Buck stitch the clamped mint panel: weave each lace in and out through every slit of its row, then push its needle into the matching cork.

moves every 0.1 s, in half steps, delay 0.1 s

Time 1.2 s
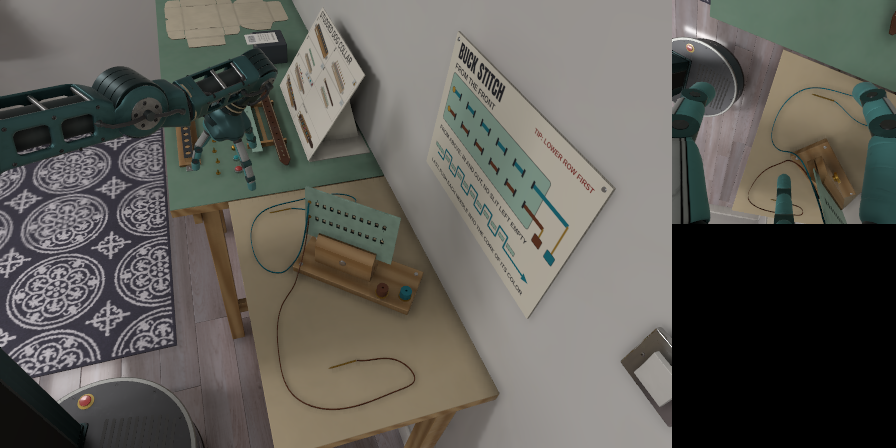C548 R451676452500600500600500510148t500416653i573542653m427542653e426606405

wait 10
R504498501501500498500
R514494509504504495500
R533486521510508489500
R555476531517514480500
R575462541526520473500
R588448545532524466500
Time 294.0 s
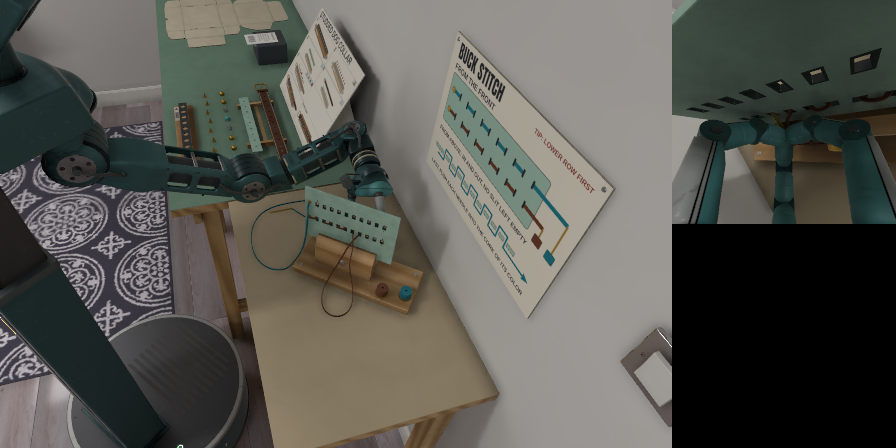C548 R530693413503566425463570561000t500493636i509505637m493504637e461678443

hold
hold
Ri494496497
hold
R500506498
R500510498
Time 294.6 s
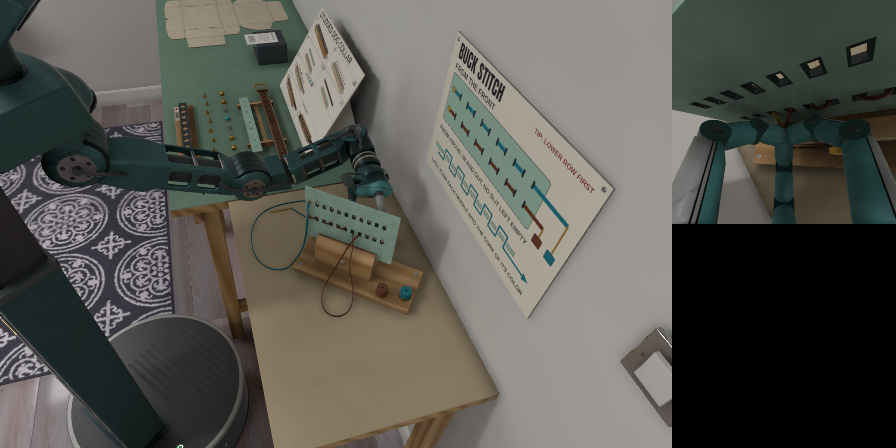C548 R530693413503563423463572558000t500493636i509505637m493504637e461677443

R502514502
R501518506m504498497
R503522510t500502498i495497497
R505528513t500502499i495497498m503498498
R504530517i496498498m502499498
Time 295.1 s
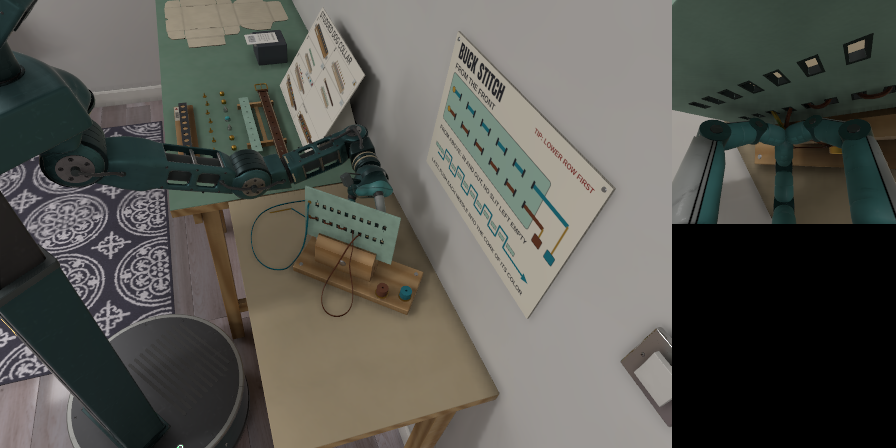C548 R530694413503563422464573558001t500493636i509505637m493504637e461676444

R503530514t500502499
R501520508t500502499m502499498
Ri497498499
Ri498499499m501499499
hold
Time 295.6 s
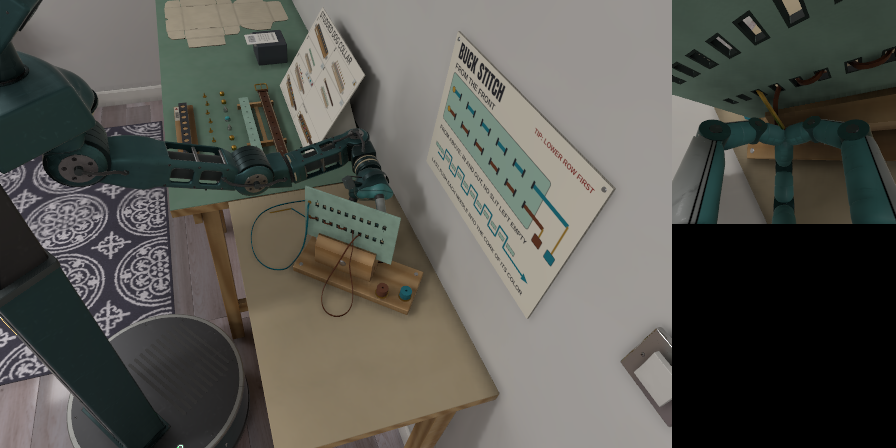C548 R530698416502563422462573558000t500492637i508505636m493504636e461675445

hold
hold
hold
R502488500500498498500
R504478500502496496500t500502498i497498498m503498498
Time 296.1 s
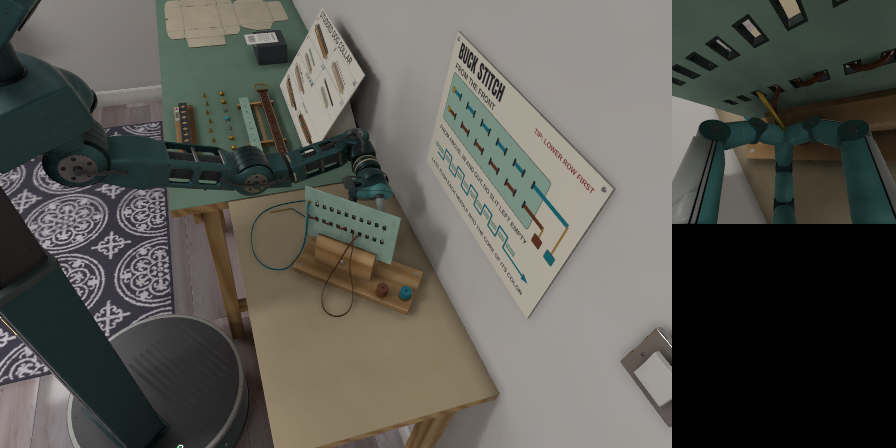C548 R530698416503563422462573558000t500492637i508504636m493504636e461675445

R502472498502494496500
R499474494502494496500i496498498
R497478492502496496500t500503498
R497482492502496496500m504498497
R497486494500496496500i496498497
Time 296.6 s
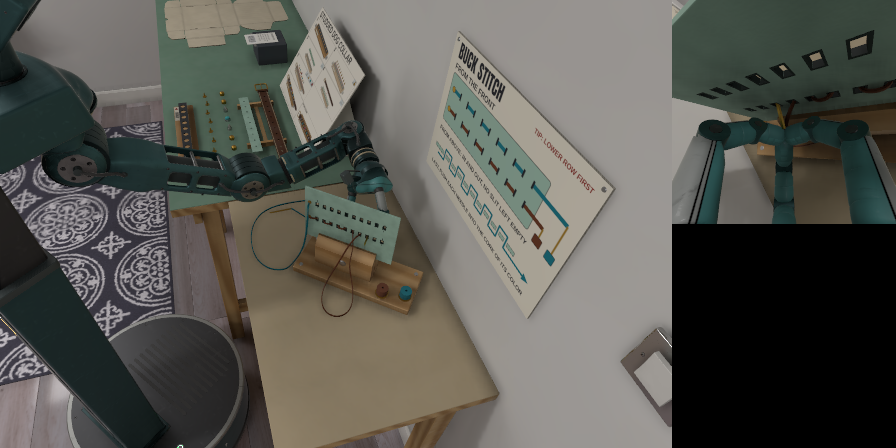C548 R531692415508565424462572558000t500492636i508504636m493504636e460679444

R497490494
R497490494500498498500
R497490494
R498490496500498498500t500503498i495497497
R498490496m505497497
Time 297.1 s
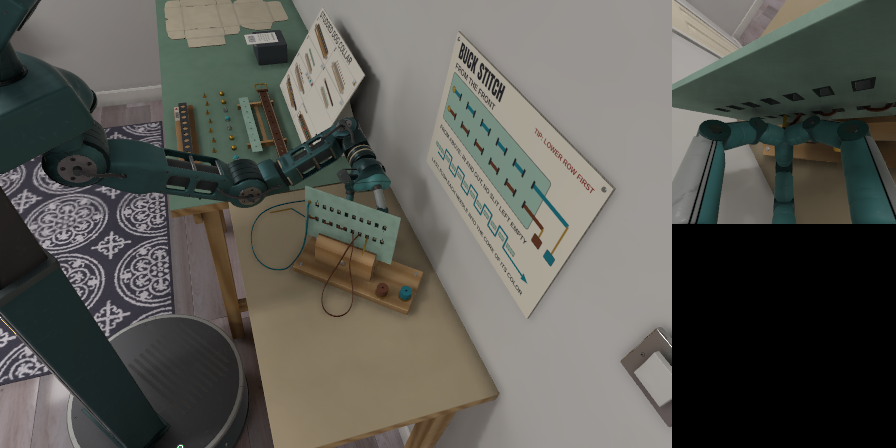C548 R530689413511565425463573557000t500493636i508504636m493504636e458682442

R496490496t500504497i495497496m505497496
R496490496502500500500i494496496m506497496
Rt500505496i493496495m507496495
R500498498500500500500
hold
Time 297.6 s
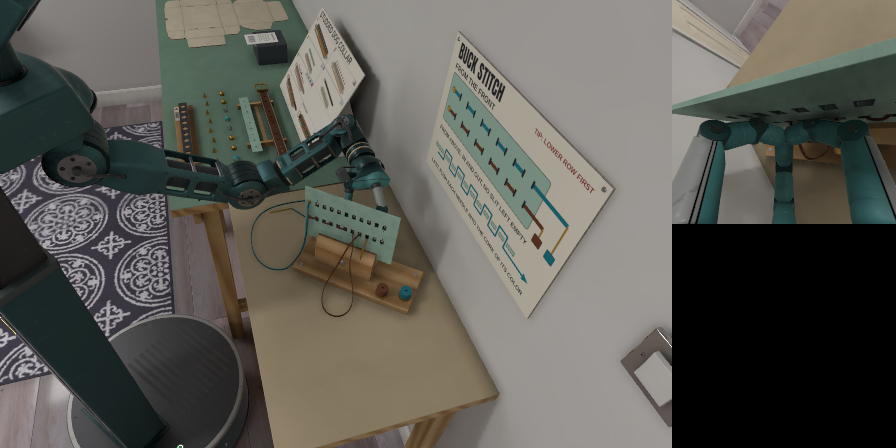C548 R529686412512566426463572558000t500493636i508504636m493504636e458683442

hold
Rt500502499i497498498m503498498
hold
hold
R500498498
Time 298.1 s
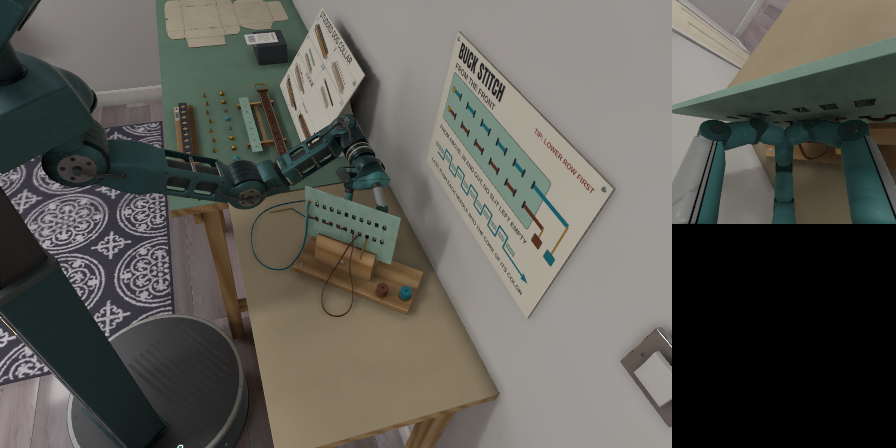C548 R530686412512565425463573558000t500493637i508504636m493504636e458683442

hold
hold
hold
hold
hold
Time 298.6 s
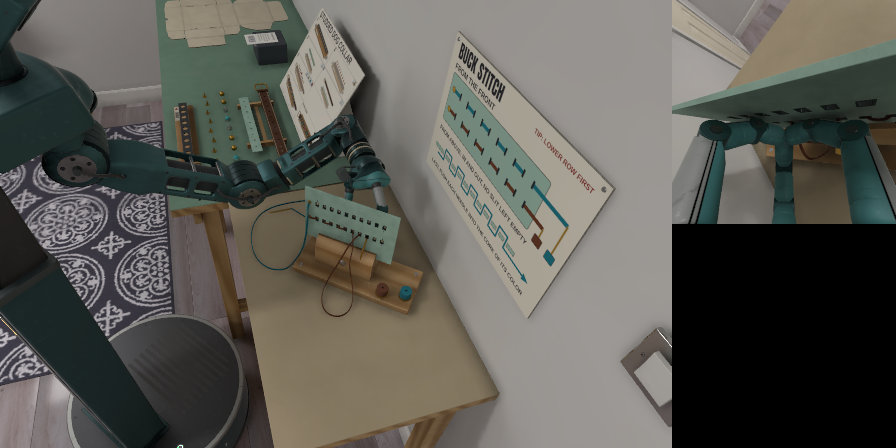C548 R530686412512565425463573558000t500493637i508504637m493504636e458683442

Rt500501498i498499498m502499498
Rt500497499i501501499m498501499
Rt500493500i505503500m495503500
Rt500492500i506504500m493504500
Ri507504502m495503501
Ri507504502
